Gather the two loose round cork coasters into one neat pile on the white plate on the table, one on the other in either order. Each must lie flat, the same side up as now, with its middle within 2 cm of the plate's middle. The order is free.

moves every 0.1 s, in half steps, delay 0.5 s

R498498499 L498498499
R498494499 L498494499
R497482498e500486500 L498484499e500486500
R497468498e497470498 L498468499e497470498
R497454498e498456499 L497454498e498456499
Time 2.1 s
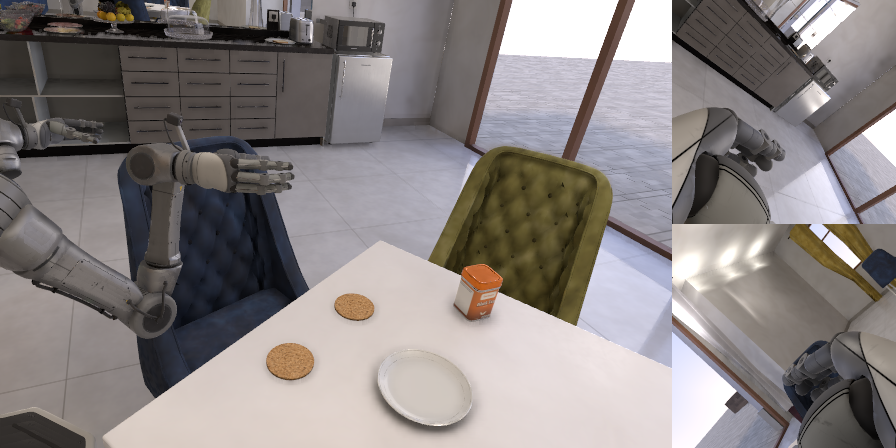C528 R480578452590503544544485411104t509490633i525612635m507613635r489613631e414666444 L349606548593516533535490407104t509510633i525388635m506387635r489387631e258665506

R497444498e504450508 L497444498e503452505
R498444499e505448509 L498444499e505450507
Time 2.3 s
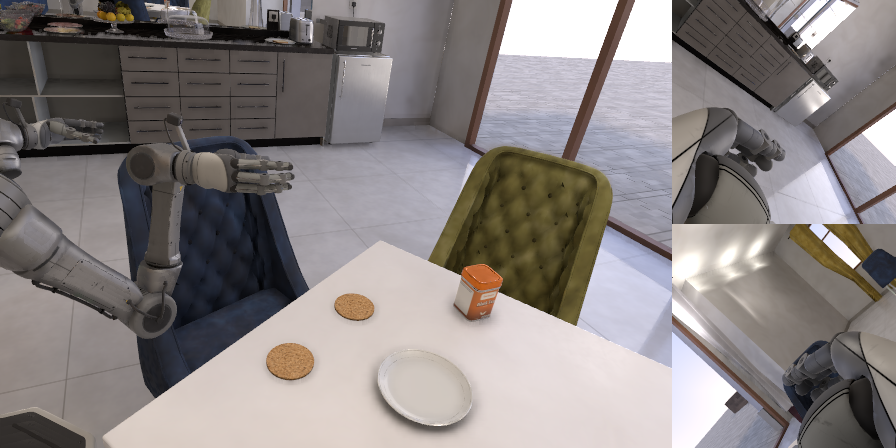C528 R480578452590503544544485411104t509490633i525612635m507613635r489613631e414666444 L349606548593516533535489407104t509510633i525388635m506387635r489387631e258665506

R498448499e502452504 L498448499e502452504
R498454499e498456499 L498454499e498456499
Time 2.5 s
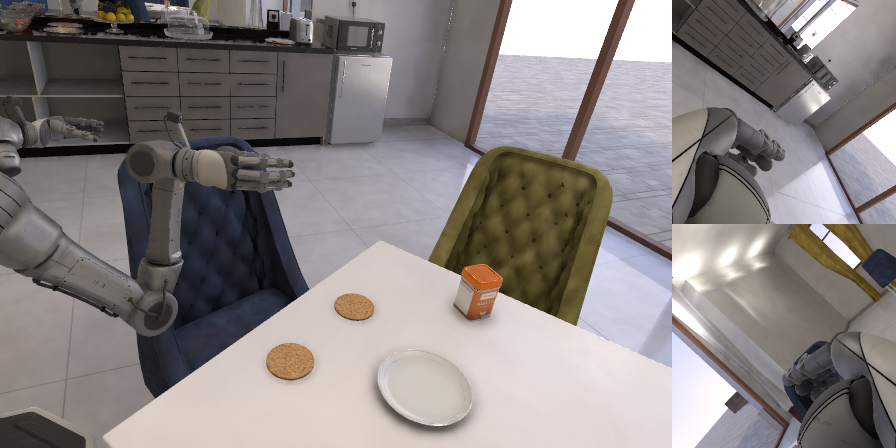C528 R480576452590503544544485411104t509490633i525612635m507613635r489613631e414665444 L349604548593516533535489407104t509510633i525388635m506387635r489387631e259664507

R497452498e499456502 L497454498e498456499
R497454498e497458500 L497456498e498458499
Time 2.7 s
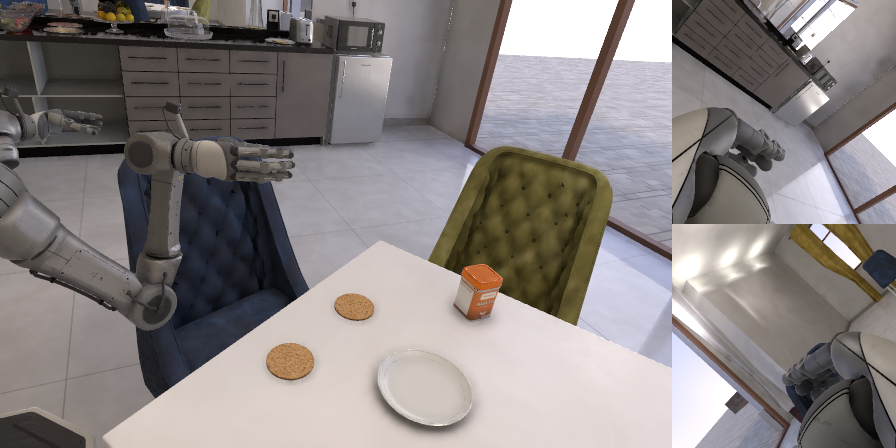C528 R480571452590503544544486411104t509490633i525612635m507613635r489613631e414661444 L349599547593516533535490407104t509510633i525388635m506387635r489387631e259659506

R498456499e498458499 L498456499e498456499
R498456499e497458498 L498456499e498456499
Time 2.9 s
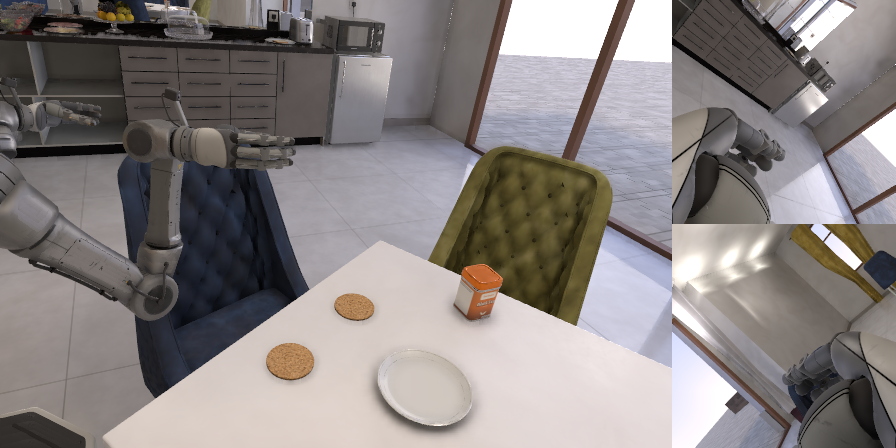C528 R480565452590503544544485411104t509490633i525612635m507613635r489613631e415655445 L349593548593516533535490407104t509510633i525388635m506387635r489387631e259654507

R498454499e498458499 L498454499e498456499
R497458498e494462495 L497460498e494458495
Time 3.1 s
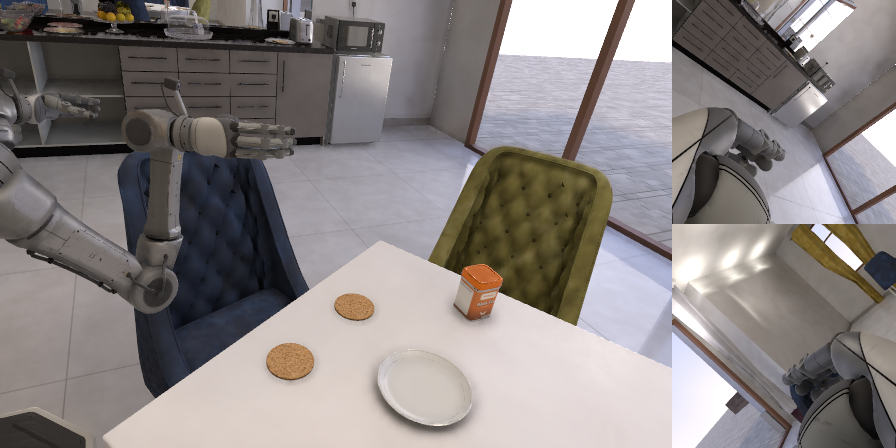C528 R480562452590503544544485411104t509490633i525612635m507613635r489613631e415650445 L349590548593516533534490407104t509510633i525388635m506387635r489387631e259649507

R497472498e490474490 L497472498e491468493
Re492488491 Le492484494
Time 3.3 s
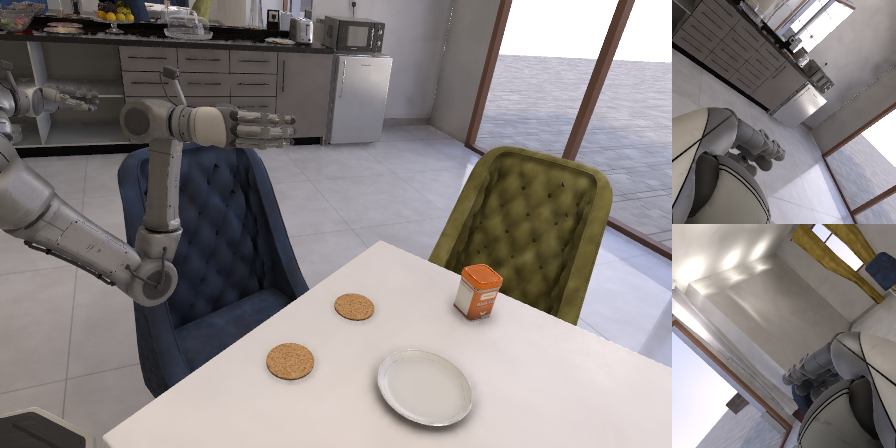C528 R480556452590503544544485411104t509490633i525612635m507613635r489613631e415645446 L349584547593516533535490407104t509510633i525388635m506387635r489387631e259645507

hold
hold
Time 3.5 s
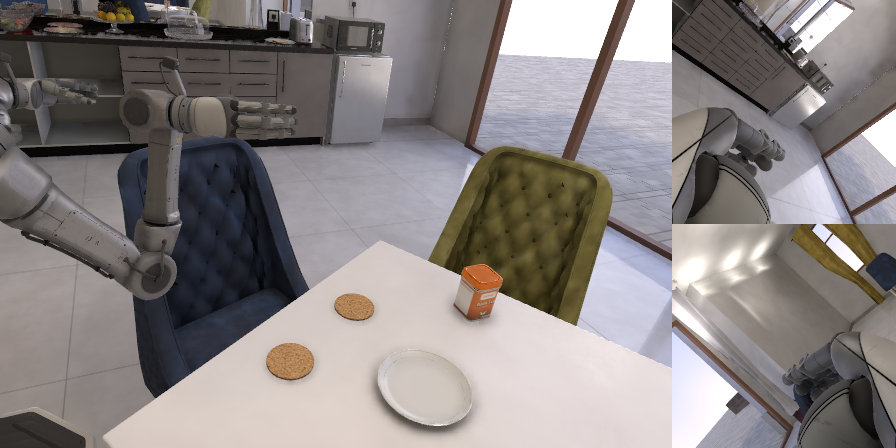C528 R480553452590503544544485411104t509490633i525612635m507613635r489613631e415641445 L349581548593516533535489407104t509510633i525388635m506387635r489387631e259640507

hold
hold
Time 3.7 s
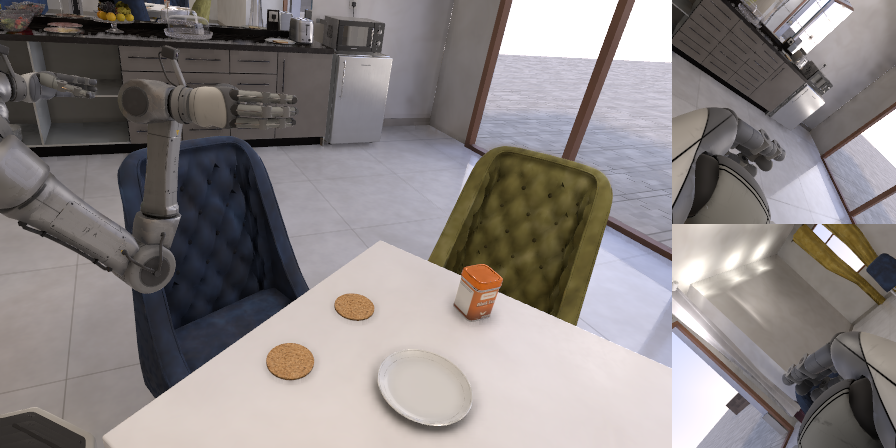C528 R480548452590503544544485411104t509490633i525612635m507613635r489613631e415637445 L349576548593516533535489407104t509510633i525388635m506387635r489387631e259636507

R510514500495496506500t500502501i500498501m500498500r500498500
R526536505487492513500t501505501i500495501m500494500r500495500
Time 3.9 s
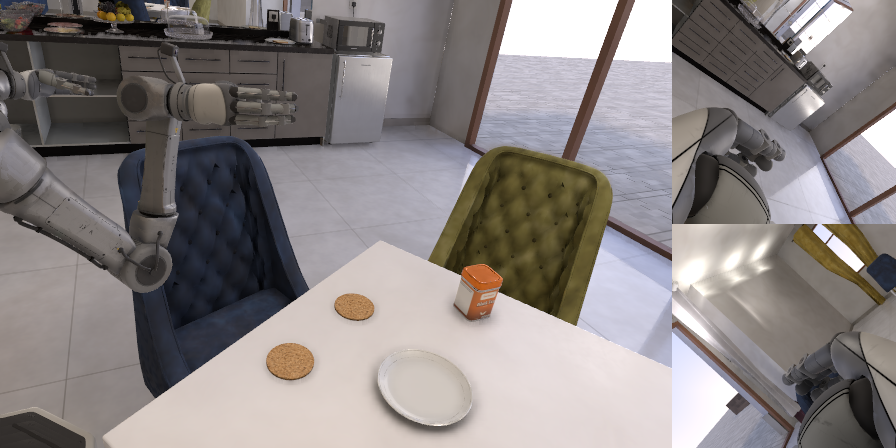C528 R480547452590503544544485411104t509490633i525612635m507613635r489613631e413635444 L349575547593516533535490407104t509510633i525388635m506387635r489387631e258634506

R539558508481488521500t501508500i500492500m500491500r500492500
R545568508479486524500t502509500i500492499m500490500r500490500e503516464
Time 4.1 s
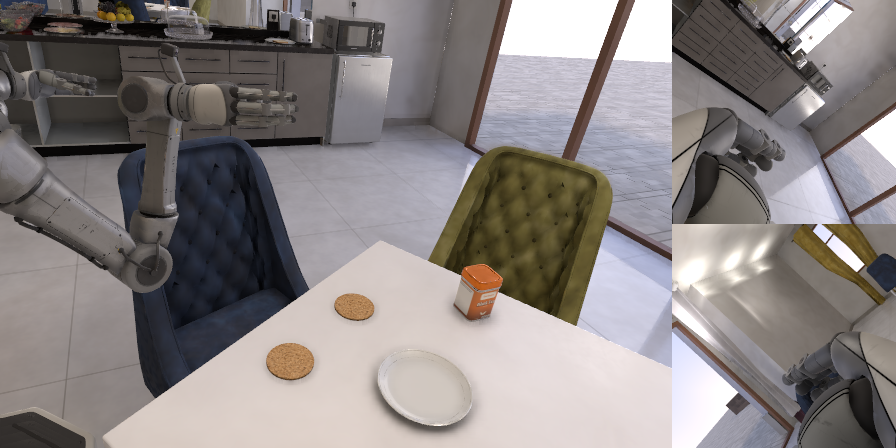C528 R480547452590503544544485411104t509490633i525612635m507613635r489613631e414635444 L349575548593516533535489407104t509510633i525388635m506387635r489387631e258634506

R547572509477484525500t502510500m500490500r500489500e505514461
R547574509477484525500t502510500i500495499m500490500r500489500e507512462 L498498499
